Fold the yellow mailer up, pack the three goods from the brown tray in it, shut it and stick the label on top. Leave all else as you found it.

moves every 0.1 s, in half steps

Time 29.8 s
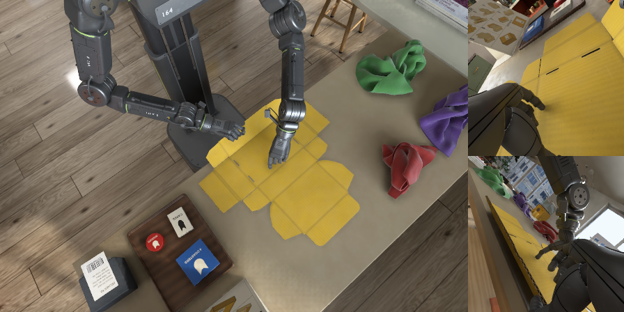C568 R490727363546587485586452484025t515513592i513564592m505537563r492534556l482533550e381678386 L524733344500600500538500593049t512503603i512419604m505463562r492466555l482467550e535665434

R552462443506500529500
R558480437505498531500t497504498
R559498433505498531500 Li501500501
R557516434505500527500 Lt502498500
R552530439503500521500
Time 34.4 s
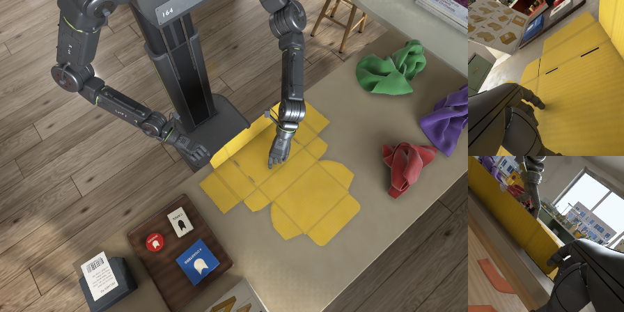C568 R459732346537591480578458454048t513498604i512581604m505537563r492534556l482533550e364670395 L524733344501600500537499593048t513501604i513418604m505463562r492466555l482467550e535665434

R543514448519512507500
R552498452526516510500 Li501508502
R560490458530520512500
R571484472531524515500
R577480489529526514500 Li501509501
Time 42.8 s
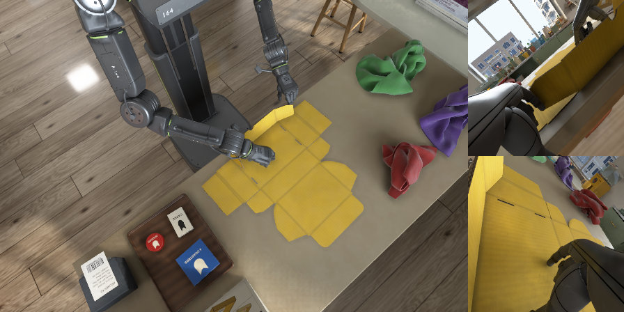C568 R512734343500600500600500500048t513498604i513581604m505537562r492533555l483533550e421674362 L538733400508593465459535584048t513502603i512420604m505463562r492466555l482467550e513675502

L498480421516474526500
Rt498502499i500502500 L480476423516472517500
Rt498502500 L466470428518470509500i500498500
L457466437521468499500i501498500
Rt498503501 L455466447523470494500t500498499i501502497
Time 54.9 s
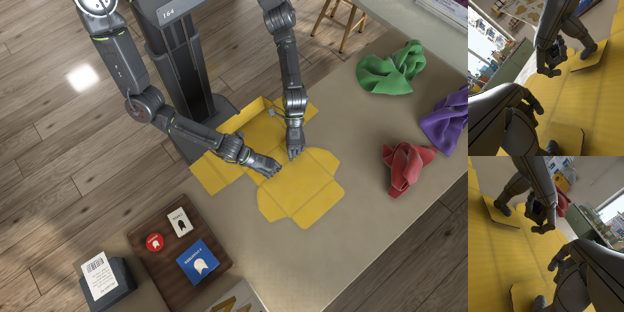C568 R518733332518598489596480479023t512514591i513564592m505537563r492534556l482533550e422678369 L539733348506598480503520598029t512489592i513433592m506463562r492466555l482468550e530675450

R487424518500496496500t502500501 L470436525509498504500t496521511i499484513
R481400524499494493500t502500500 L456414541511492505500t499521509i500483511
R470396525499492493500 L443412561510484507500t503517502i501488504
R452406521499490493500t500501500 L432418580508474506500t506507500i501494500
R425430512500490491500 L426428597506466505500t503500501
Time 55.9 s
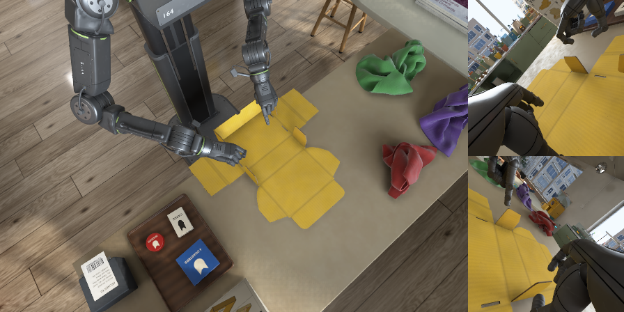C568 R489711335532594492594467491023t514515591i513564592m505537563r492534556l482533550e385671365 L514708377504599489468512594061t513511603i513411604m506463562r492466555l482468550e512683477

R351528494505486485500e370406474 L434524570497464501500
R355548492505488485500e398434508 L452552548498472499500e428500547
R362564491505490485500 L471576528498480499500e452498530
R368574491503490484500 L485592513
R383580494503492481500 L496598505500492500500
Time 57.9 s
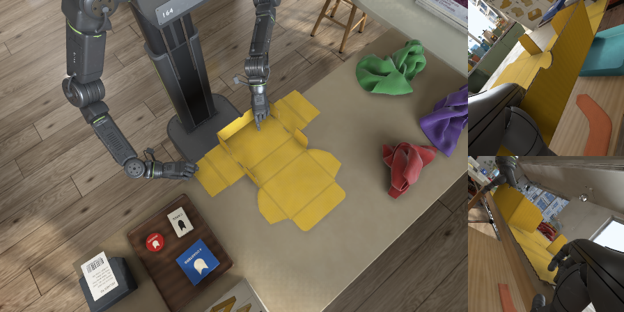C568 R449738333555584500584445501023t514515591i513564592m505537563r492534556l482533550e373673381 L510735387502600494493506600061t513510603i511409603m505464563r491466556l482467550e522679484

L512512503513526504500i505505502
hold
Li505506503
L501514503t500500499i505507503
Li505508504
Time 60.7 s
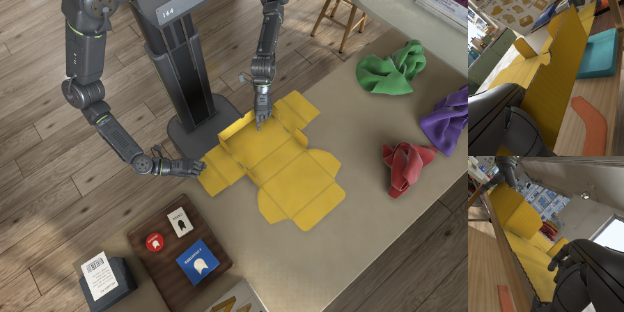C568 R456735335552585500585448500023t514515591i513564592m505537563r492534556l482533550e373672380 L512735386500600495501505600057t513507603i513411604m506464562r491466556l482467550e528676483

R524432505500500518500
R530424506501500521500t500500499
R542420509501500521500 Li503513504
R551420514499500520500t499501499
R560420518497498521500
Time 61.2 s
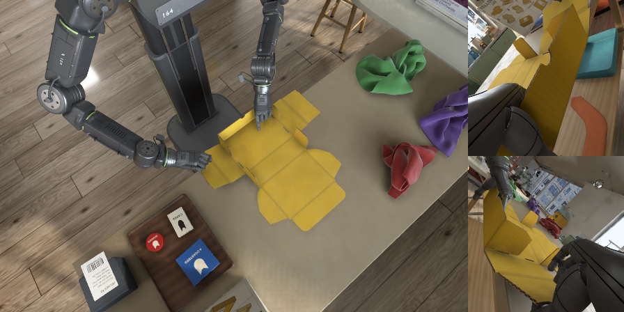C568 R462721336540592500592460500023t514514590i513564592m505537563r492534556l482533550e365661367 L512735386500600495501505600057t513507603i513411604m506464562r491466556l482467550e528676483

R568424524495498520500
R576430531492498521500
R584440537492500521500
R588452539492500521500
R589464541490500520500
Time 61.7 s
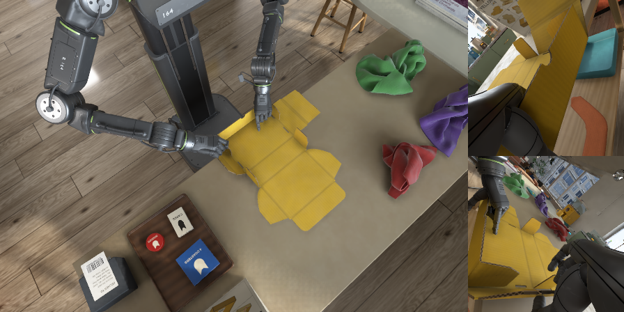C568 R477708342526596496597474504023t513515590i513564592m505537563r492534556l482533550e372659358 L512735386500600495501505600057t513507603i513411604m506464562r491466556l482467550e528676483

R590478544491500518500 Lt501500500
R587494549494498517500t501501500
R583510549495498515500
R576526546496496513500
R567544541497496512500
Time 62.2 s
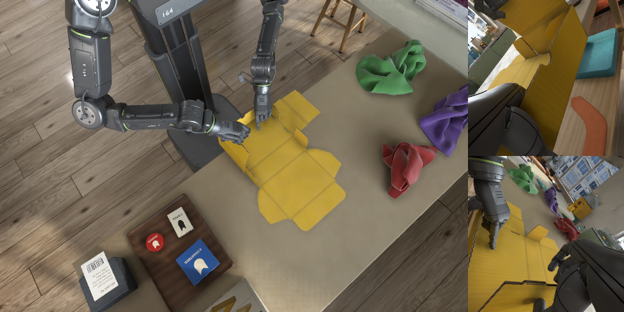C568 R493707352514599491599486506027t510511591i513564592m505538564r492534556l482533550e390670360 L511735386500600495501504600057t514507603i513411604m506464562r491466556l482467550e528676482

R557562534497496512500t504505498 Lt499502500
R542574527499496511500t503504498 Lt499503500
R525574521497496510500t502503499 Lt499503500
R512572512498494508500t503502500 Lt499502499i503513503
R505560504498496508500
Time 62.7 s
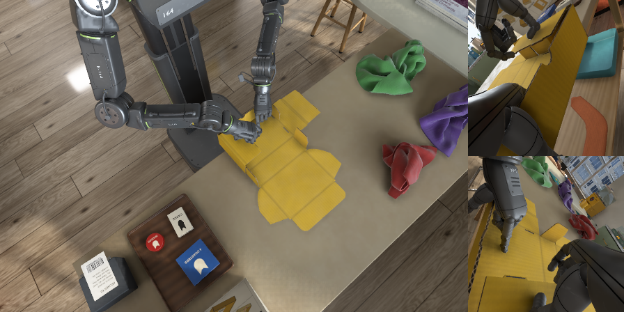C568 R501719357507599490599494509022t514516589i513564592m505537562r492534556l482533550e401675363 L512735386500600495501505600061t513510603i513411604m506464562r491466556l482467550e528676483

R500540500t501501501
R498512499
R499474497502500501500t500501500 Lt500500501
R499436497503500499500t499497501i499504500
R499406493t497489505i499509504 Li502515504
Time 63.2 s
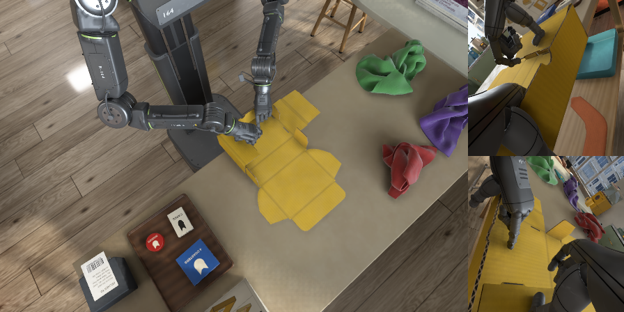C568 R501721357504599490599497511022t515516590i513565592m505537562r492534556l482533550e403675363 L512735386500600495501505600062t512511603i513410603m506464562r491466556l482467550e529676483

R497390492504498500500t496481511i499514511
R500384487504494500500t496478511i500516512
R498394490506496501500t499479505i500515507
R491420496506500501500t502488500i501509501
R478452509505510503500t503496500 Li503516504
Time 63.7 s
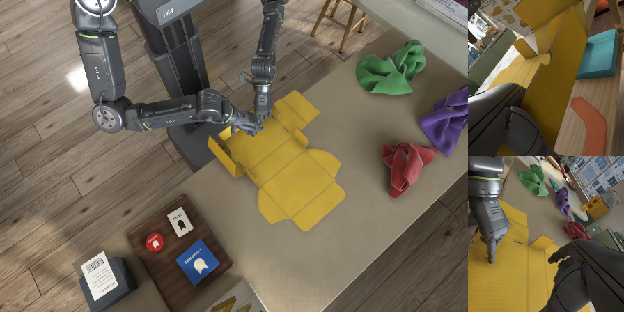C568 R501700355505600493599496512062t511488602i512588604m505537562r492534556l482533550e403670356 L512735386500600495501505600061t512511603i513410603m506464562r491466556l482467550e529676483

R462482524507518504500t502501501
R450500534507526504500t500503501
R443510539509528504500
R445516540507530504500 Lt501499500i502516504
R451530536507528504500e456520550
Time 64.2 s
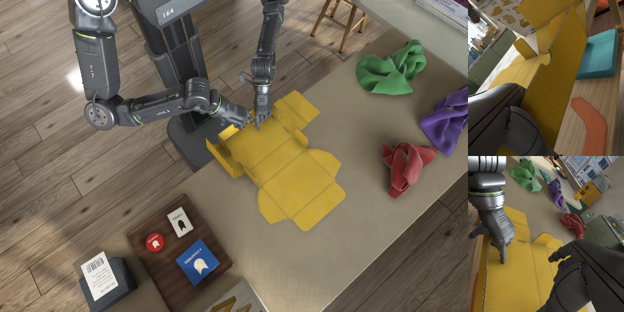C568 R491698361502600498600498496061t512490603i513589604m505537562r492534556l482533550e395672360 L512735386500600495501505600061t513510603i513410603m506464562r491466556l482467550e529676483

R463548531505526503500
R477572520504520502500
R490590511502516501500
R498600504501512503500 Lt500501499i503517504
R503604504500510500500
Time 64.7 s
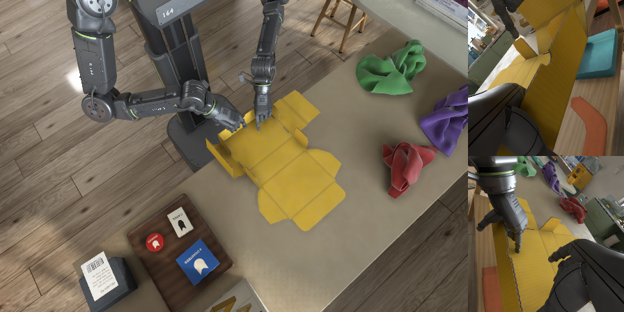C568 R486712366500600500598500482061t512490603i513589604m505537562r492534556l482533550e389676370 L512735386500600495501505600060t514510603i513410604m506464562r491466556l482467550e529676483

R504602502500510500500 Lt499501499
R501598503500508500500 Lt500499500i502516504
R503582499 Lt500498501
R501570498498500499500 L498510504512498499500t500496501i502515503
R502556496498496499500 L496494498512492499500t500496501i503514503
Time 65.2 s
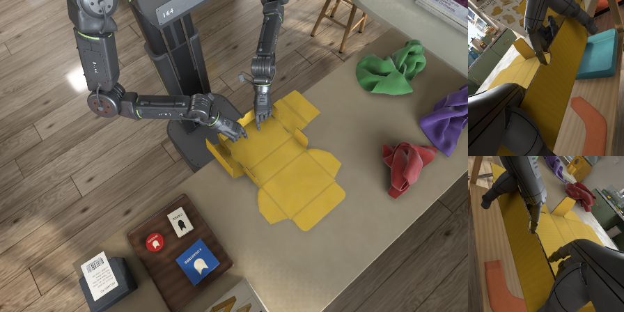C568 R487729366500600501597500477061t512490603i513589604m505537562r492534556l482533550e390679376 L512735386500600495501505600060t513509603i513410604m506464562r491466556l482467550e528676483

R500546496 L496472494507488499500t500493502i501514502
R500528496500496500500 L496438494500488500500t499495501i499516494e504498502
L497402496489494499500t499497501i498514487
R498516499 L503378499480502499500i499508487
Ri500497501 L509376504476508499500i501507493
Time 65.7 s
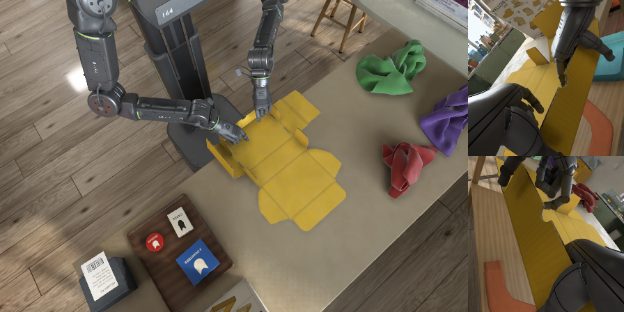C568 R487735365503600500598497480062t512489603i512592603m505537562r492534556l482533550e390679376 L511722386501600493495507600042t512502605i513432593m506464562r491466556l482467550e529675484

Rt501500500i501496501 L521396512477512502500t501484498i501505501r500500499
Rt501501501i501496502 L541428526479514501500t500497497i500501500r501500500
Rt501502501i501495502 L569462545479516501500t500499493i500501499
L596488563479520503500t500499488
Rt500503500i501494502 L614506576477522502500t500491489
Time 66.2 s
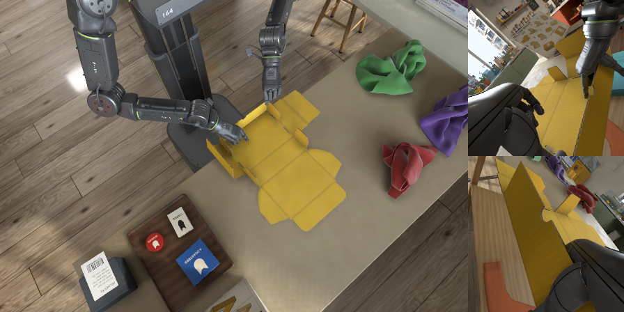C568 R487735365503600500598497480060t514491604i512591603m505537562r492534556l482533550e390679376 L520708391499597478505522597033t513495598i513436591m506464562r492466556l482467550e541663495

L622520579476524504500t500490492
Ri501494502 L622538579474520503500t500490501i501511496m500500499r499500499l501500499
Ri502494502 L621558577473516505500t500501500i500501500m499500500r499500500l501500500
Ri502493502 L615578574473512505500t500500499e550432475
Rt500501500i502492503 L604592571476510504500t500500498i499494502m500500501l500500501e526484466
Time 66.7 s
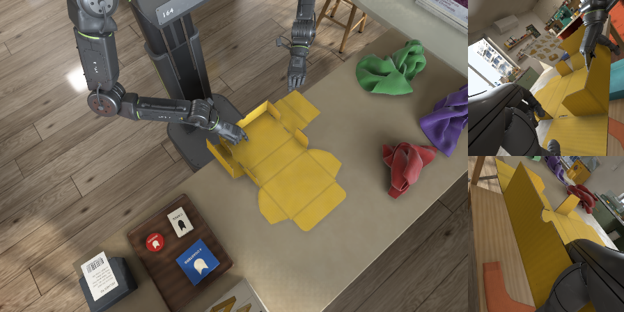C568 R487735365504600500598496479058t513493603i512591603m505537562r492534556l482533550e390679376 L543716406493592461517540590023t513487592i514439591m505464562r491466555l482467550e557638500

Ri502490503 L578604560478510505500
Ri502489503 L550604542479510506500
Ri502488503 L527598522482506505500
Ri502487503 L512578508485502504500
Ri502486504 L502550501
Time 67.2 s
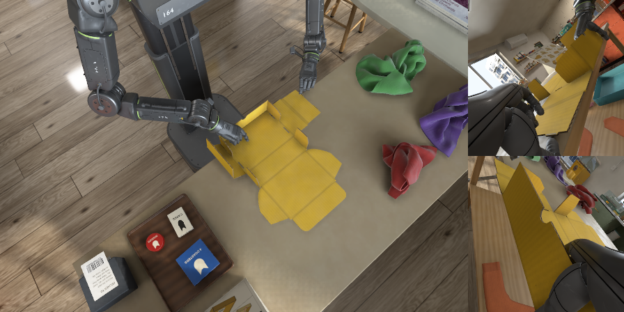C568 R488735365504600499598496479057t513494603i513589603m505537562r492534556l482533550e390679376 L554735414487585448520553582022t513485591i513436591m505464563r491466556l482467550e555649492

hold
hold
hold
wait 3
L498498499
hold
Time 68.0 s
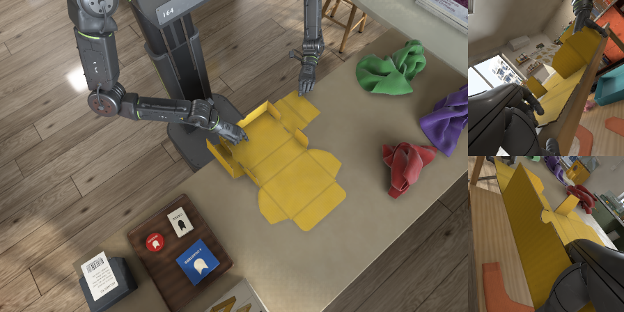C568 R488735365504600499598496479056t513494603i513589604m505537562r492534556l482533550e390679376 L554738414487584447520555581022t513485591i513436591m505464563r491466556l482467550e553652490

L498498499
L498498499
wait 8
Rt499500500
L494500490
L482500478
L474496467
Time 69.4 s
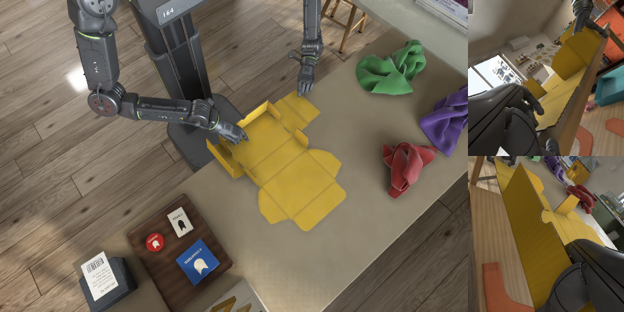C568 R488735365504600499598496479057t513494603i513589604m505537562r492534556l482533550e390679376 L553738412487584447520555581022t513485591i513436591m505464563r491466556l482467550e553652490

L473488464503500499500
L479474470507500499500
L485458477512500497500
Rt501500500 L490442480515500496500
L489432477518500495500
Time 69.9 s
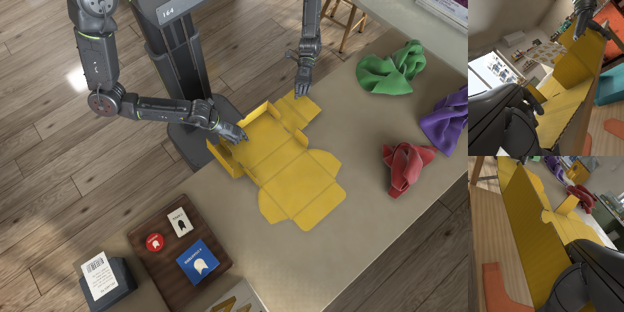C568 R488735365504600499598496479057t513494603i513589604m505537562r492534556l482533550e390679376 L549731407489587452520549585023t513485591i513436591m505464563r491466556l482467550e555648492

L485426471518500495500t501500499
L483422463521500494500
L475420455519500494500
L469422445520500492500
L462426437519502489500
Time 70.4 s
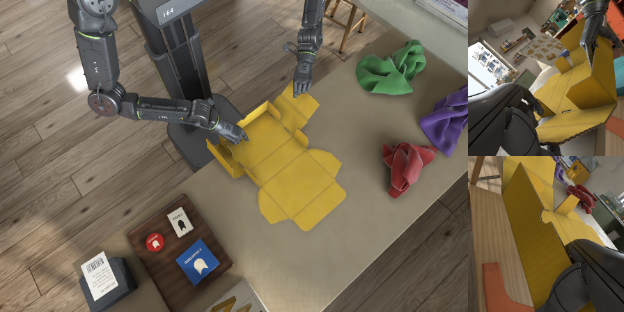C568 R488735365504600499598496479057t514494603i513589604m505537562r492534556l482533550e390679376 L545716399493593464522536591023t514485590i513436591m505464563r491466556l482467550e560638493

L454434431520502487500
L447444427520502487500
L440454426520502487500t499499500
L436466426517504488500
L432478425516504490500
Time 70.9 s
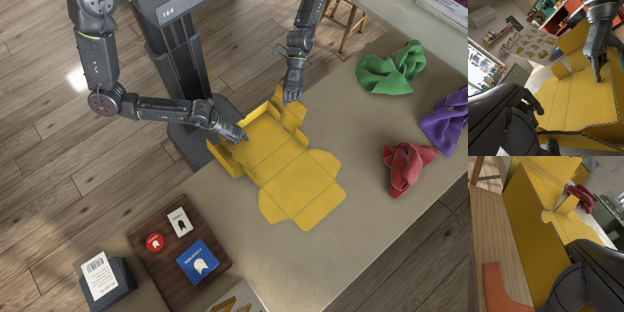C568 R488735365504600499598496479057t514494603i513589604m505537562r492534556l482533550e390679376 L534706385501597477526522594023t513485590i513436591m505464563r491466556l482467550e564637482

Rt499500500 L432494429513504491500
L433508432513504491500
L439522439512502493500
L447530445510502494500
L459532456507502495500t504496499
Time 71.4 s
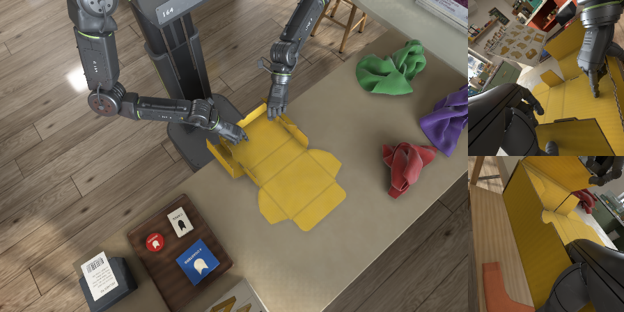C568 R488735365504600499598496479057t513494603i512589604m505537562r492534556l482533550e390679376 L522709373506599486529512595024t512486591i513436591m505463563r491466556l482467550e562645465

L476522472t504496499m500501499
L485506486505502498500t502500500i501505500
Ri502487503 L487490489512506499500
Rt501500500 L489466486513508500500t500501500i500505500
L497438483513510502500t500497500i500502499
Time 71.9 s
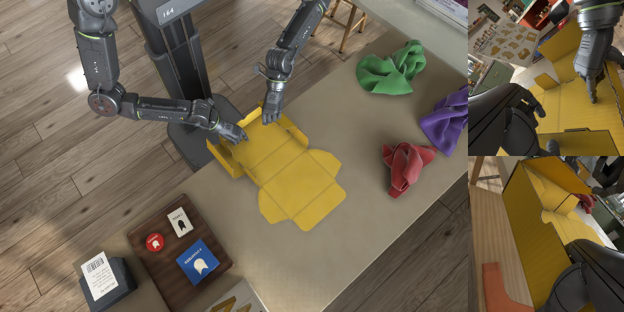C568 R488735365504600499598496479057t513494603i513589604m505537562r492534556l482533550e390679376 L519707370507599492533506594021t513486590i514441591m505464562r491466556l482467550e561646457

R496502503503502508500 L511424483508510502500t501487497i501510496m500500498r500500498l500499498
R496482507503508508500 L526430484504512502500t502480494i503516492m500500497l501500498
R496448507502510505500 L550454480504516502500t502482494i503515493r500500497l501500498
R496410505499502497500 L579480470502522501500t502487496i502510496m500500497l501500498
R495382502497494492500i499503500 L607498459501528498500t500509504i498488507m500500502r500500502l500500502
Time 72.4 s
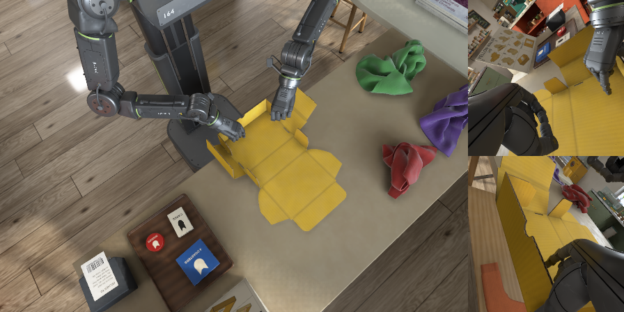C568 R487726366503600500597497476050t514494603i515576607m505537562r492534556l482533550e389679377 L528698365505600495543502590000t515466586i517456586m505464558r491466553l483467548e565636454

R495376497497486488500t499497500i498511498 L625510450499532497500m500500504r500500502l500500502
R501392494496482489500t499496500i498511497 L626512448499532497500t499511504
R513424491499478493500 L611516454498528499500r500500501
R528458489498470499500 L581524466498522499500
R541486484500462504500 L547540481
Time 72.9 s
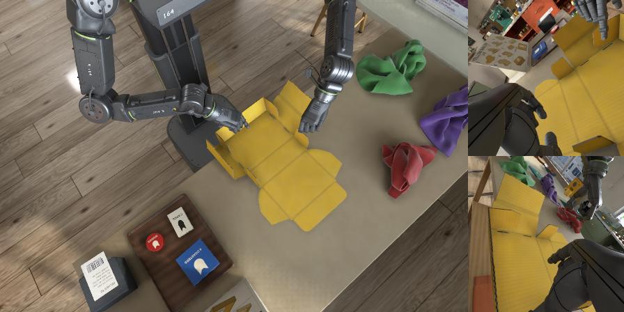C568 R490710364508600499599491491060t513489603i513587605m505537562r492534556l482533550e388674368 L550701356505600494560502580012t514478590i515444592m505464563r491466556l482467550e564633447

R552500481499456506500 L521542493
R557504479501452507500 L507532499
R560506478500450509500
R560506478500450509500
R556506481498454508500
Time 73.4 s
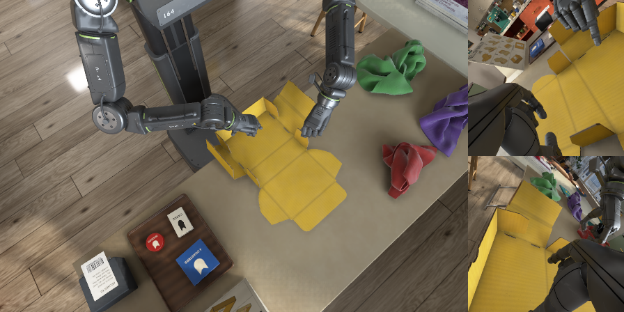C568 R501711360502600500597498524060t513489603i513587605m505537562r492534556l482533550e402670356 L552706355505600493561502579012t514478590i515444592m505464563r491466556l482467550e562637445

R546504483499462506500
R533502487498474504500
hold
R505500498500494500500
hold
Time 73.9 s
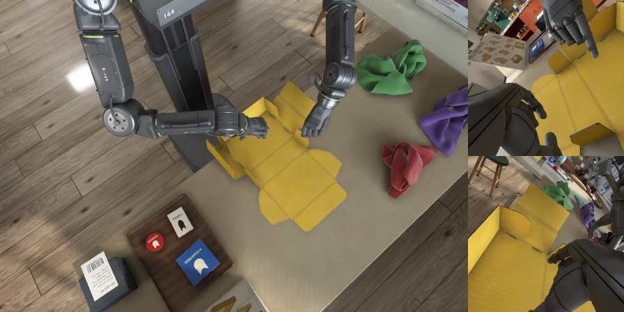C568 R507711358500600500593500538060t513489603i513587605m505537562r492534556l482533550e412668352 L552706356506600493561502579012t514478590i515444592m505464563r491466556l482467550e562637445

hold
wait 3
L496498503
R496498503
hold
L496498503
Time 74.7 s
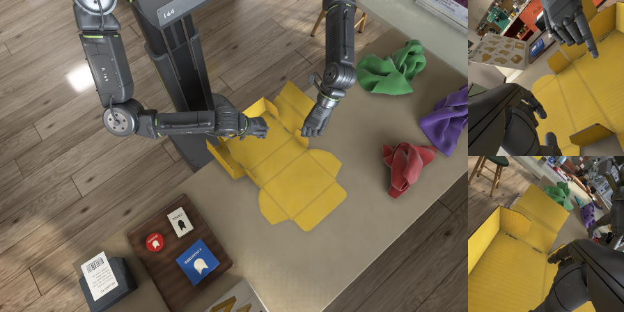C568 R507711358500600500593500538060t513489603i513587605m505537562r492534556l482533550e412668352 L552706356506600493561502579012t514478590i515444592m505464563r491466556l482467550e562637445

hold
hold
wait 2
Ri502502500m500501510r500499504l500500501
Ri503502500m499509527r499501521l501498511
Ri504502500m498533539r496523542l499508531
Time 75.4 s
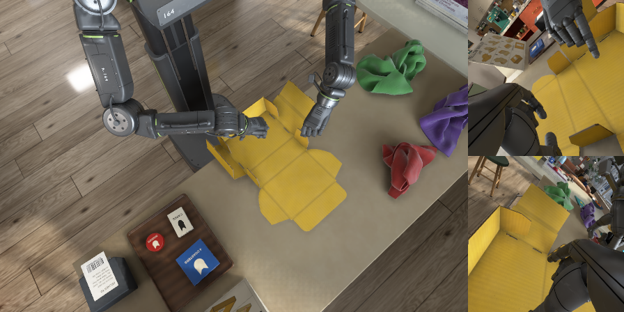C568 R507711358500600500593500538062t513489603i515589604m504540582r492532570l483531557e412668352 L552706356506600493561502579012t514478590i515444592m505464563r491466556l482467550e562637445

Ri503501500m499550531r497552540l494534539
Rm499537515r499551523l493554523
Rm500521501r501530505l493545504
Rm500510499r501512499l499522495
Rr500507499l501508496
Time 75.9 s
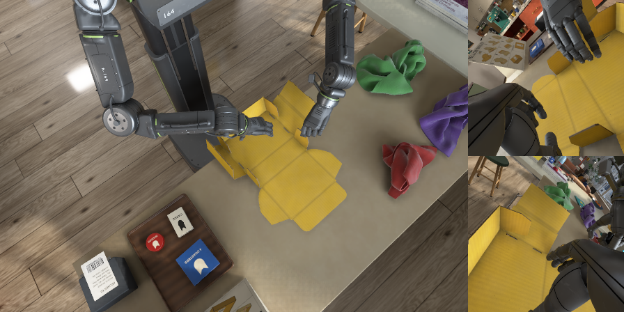C568 R507711358500600500593500538081t513490603i517589604m503586605r490585603l475584588e412668352 L552706356505600493561502579012t514478590i515444592m505464563r491466556l482467550e562637445

R497514501t500504501i500495501m500494500r500498499l502498501 L499514502500502500500
R497540501m500495500r500497499l501499501 L502542505501506498500
R499570502t500506501i500494501m500495500r500496500l500499501 L504566506501508498500
R499592502t500507502r500497500l500498501 L504578506
R499598502t500520502i500491502m500495501r500497500 L500576504
